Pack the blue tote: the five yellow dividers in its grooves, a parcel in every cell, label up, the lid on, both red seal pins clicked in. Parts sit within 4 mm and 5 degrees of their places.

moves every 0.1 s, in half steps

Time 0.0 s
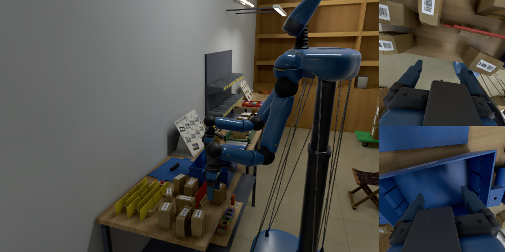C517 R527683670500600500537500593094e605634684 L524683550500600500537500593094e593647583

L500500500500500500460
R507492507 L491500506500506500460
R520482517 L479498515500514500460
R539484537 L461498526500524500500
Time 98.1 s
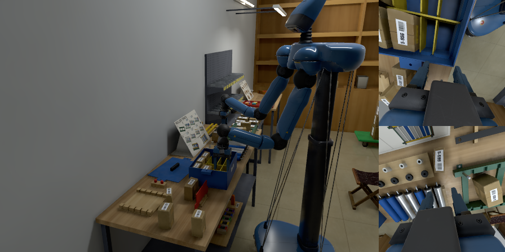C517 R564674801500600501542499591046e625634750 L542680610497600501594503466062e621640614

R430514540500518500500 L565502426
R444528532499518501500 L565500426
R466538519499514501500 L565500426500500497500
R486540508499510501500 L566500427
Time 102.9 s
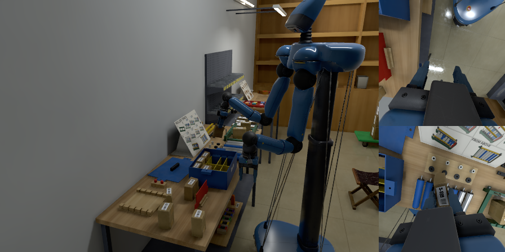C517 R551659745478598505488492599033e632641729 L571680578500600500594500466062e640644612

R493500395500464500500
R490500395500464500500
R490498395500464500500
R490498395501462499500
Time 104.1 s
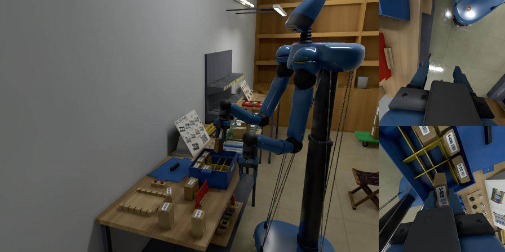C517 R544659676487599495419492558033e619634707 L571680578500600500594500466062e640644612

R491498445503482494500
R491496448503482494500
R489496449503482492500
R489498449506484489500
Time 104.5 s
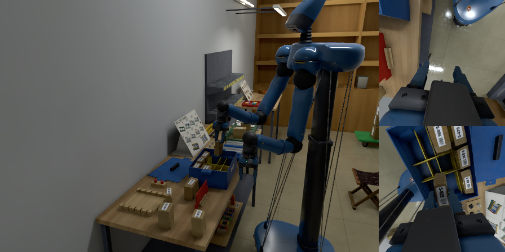C517 R542659663493600496411495545033e612629700 L571680578500600500594500466062e640644612

R488498447506484489500
R488500450504486490500
R494506462503488494500
R498512477501492499500
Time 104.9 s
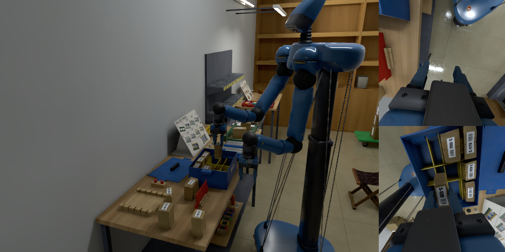C517 R539659653500600500406500535033e606622692 L571680578500600500594500466062e640644612

R500508492
hold
R501498501
hold
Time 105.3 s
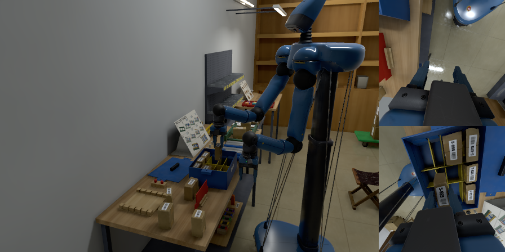C517 R539660652500600500406500534033e606621692 L571680578500600500594500466062e640644612

R501504499500500503500
R506520500498500510500
R510538502498500516500
R511548500498500518500
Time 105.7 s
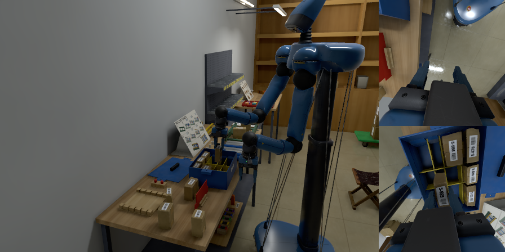C517 R540664652495600499406496534033e610625693 L571680578500600500594500466062e640644612

R511550500498500518500
R508542500500500514500
R506532500498500507500
R504518501
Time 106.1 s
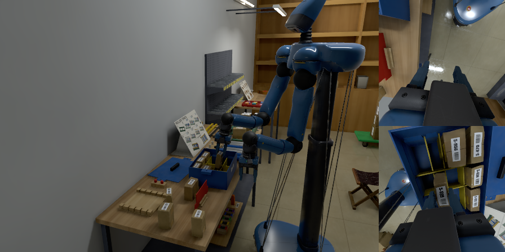C517 R542675652483599498407485534033e617631696 L571680578500600500594500466062e640644612

R506510503
R503510503
R500516500
R496526499502500493500
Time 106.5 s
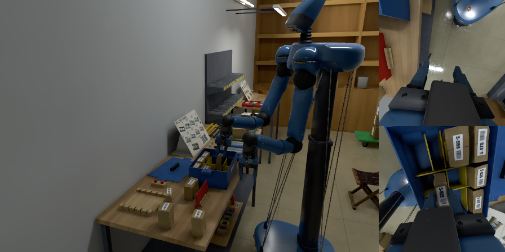C517 R543678652484599498407485534033e618631697 L571680578500600500594500466062e640644612

R490534498503500486500
R484538498502500482500
R484540498500500483500
R490536498500500486500
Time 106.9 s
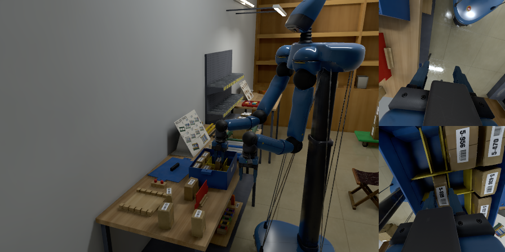C517 R540687651496600500406496534033e610625694 L571680578500600500594500466062e640644612

R497530500500500492510
R499516501500500497504
hold
hold
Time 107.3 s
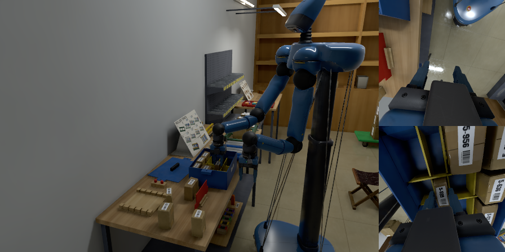C517 R539691652500600500406500534038e607623693 L571680578500600500594500466062e640644612

hold
hold
hold
hold
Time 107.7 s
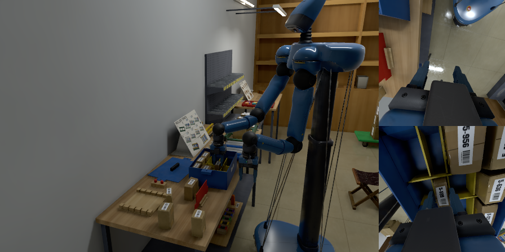C517 R539691652500600500406500534037e607623693 L571680578500600500594500466062e640644612

R501496499
R501478499
R500460500
R501452501
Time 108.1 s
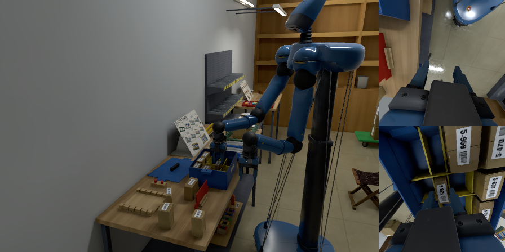C517 R539686651500600500406500534037e608623693 L571680578500600500594500466062e640644612

R503454506500500500536
R511472531500506500500
R522490560500514500500
R531498584500518500500
